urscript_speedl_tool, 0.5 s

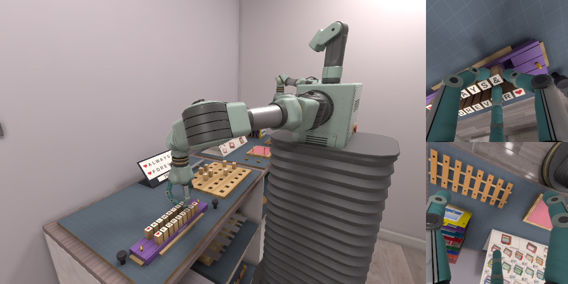R 513 213 1546, 0 100 0, -64 0 -76, 142, tips 0 -82 147, 71 41 147, -71 41 147. L -123 419 641, -2 100 -3, 52 3 86, 25, tips 0 19 146, 19 -11 146, -18 -11 147. Base. Camera 492, -1 28 96, 100 2 0

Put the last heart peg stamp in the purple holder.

speedl(in_tool([0.000, 0.000, 0.000, 0.00, 0.00, 0.00]), a=5) # right
rq_move(0) # right
set_thumb([0.000, 0.000, 0.000]) # right
set_index([0.000, 0.000, 0.000]) # right
set_middle([0.000, 0.000, 0.000]) # right
speedl(in_tool([-0.002, 0.169, -0.050, -0.02, 0.00, -1.17]), a=5) # left
rq_move(190) # left
set_thumb([0.000, 0.005, 0.000]) # left
set_index([0.003, -0.002, 0.000]) # left
set_middle([-0.003, -0.002, 0.000]) # left
set_base([0.000, 0.000, 0.000])
